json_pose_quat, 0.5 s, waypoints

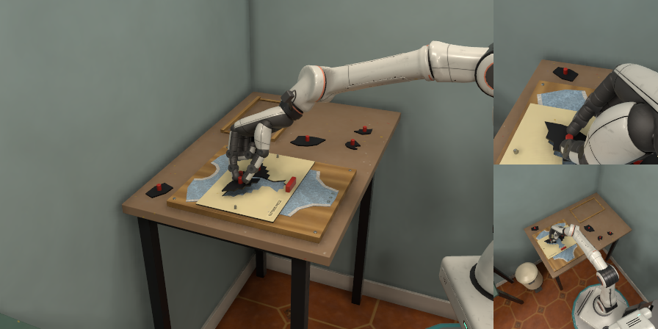R 692 -183 65, 25 44 -86, 86 -51 -2, 0, tips 22 53 176, 23 82 178, 10 63 92, -14 60 82, -31 59 75. Base. Camera 650 978 745, 2 -87 -49, -100 -1 -3
{"arm": {"position": [0.692, -0.183, 0.065], "rotation": [0.137, -0.841, -0.474, -0.223], "gripper": 0.000, "thumb": [0.022, 0.053, 0.176], "index": [0.023, 0.082, 0.178], "middle": [0.010, 0.063, 0.092], "ring": [-0.014, 0.060, 0.082], "little": [-0.031, 0.059, 0.075]}, "base": [0.000, 0.000, 0.000]}

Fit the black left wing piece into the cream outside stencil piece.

{"arm": {"position": [0.691, -0.184, 0.062], "rotation": [0.139, -0.842, -0.469, -0.229], "thumb": [0.023, 0.056, 0.175], "index": [0.023, 0.079, 0.177], "middle": [0.009, 0.063, 0.095], "ring": [-0.014, 0.059, 0.085], "little": [-0.030, 0.058, 0.077]}}
